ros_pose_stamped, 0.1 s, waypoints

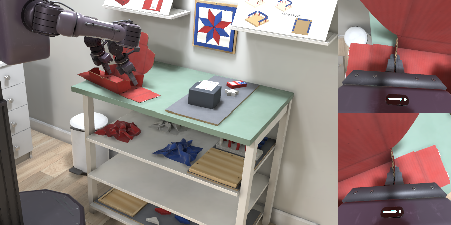R 568 -87 33, 42 -16 -89, -28 -96 5, 2. L 559 118 33, 45 4 -89, 8 -100 -1, 2. Base. Camera -592 -1503 730, 64 64 -42, 72 -69 4
right_pose: {position: {x: 0.5676, y: -0.0868, z: 0.0332}, orientation: {x: 0.964, y: -0.131, z: 0.226, w: 0.054}}
right_gripper: {position: 0.0025}
left_pose: {position: {x: 0.5594, y: 0.1183, z: 0.0333}, orientation: {x: -0.972, y: -0.039, z: -0.233, w: 0.012}}
left_gripper: {position: 0.0022}
base: {forward: 0.0000, left: 0.0000, turn_left: 0.000}

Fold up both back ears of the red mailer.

right_pose: {position: {x: 0.5660, y: -0.0941, z: 0.0289}, orientation: {x: 0.973, y: -0.051, z: 0.226, w: 0.017}}
right_gripper: {position: 0.0001}
left_pose: {position: {x: 0.5591, y: 0.1199, z: 0.0313}, orientation: {x: -0.974, y: -0.035, z: -0.225, w: 0.009}}
left_gripper: {position: 0.0002}
base: {forward: -0.0001, left: 0.0000, turn_left: -0.001}
